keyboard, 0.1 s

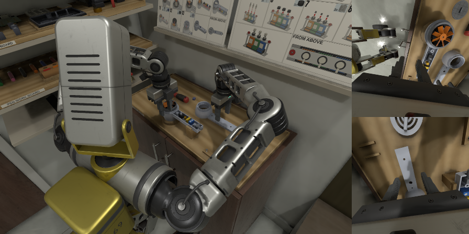R 153 601 666, 0 100 -1, -74 -1 -67, 56. L -86 519 623, 0 100 1, 74 -1 67, 32. Base. Camera 683, -6 67 74, 100 9 0

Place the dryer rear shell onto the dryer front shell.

R> a8 f4 w13 L> a21 r10 s4
